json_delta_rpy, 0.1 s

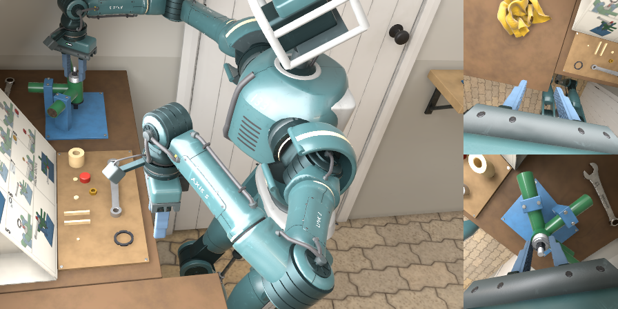R 485 -409 138, 0 0 -100, 86 -51 0, 33. L 356 280 294, 0 0 -100, 1 -100 0, 56. Base. Camera 496 950 1040, -27 -72 -64, -96 22 16

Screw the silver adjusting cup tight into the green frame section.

{"right": {"rotation": {"roll": 0.0, "pitch": 0.0, "yaw": -12.6}, "grip": 0.01}}
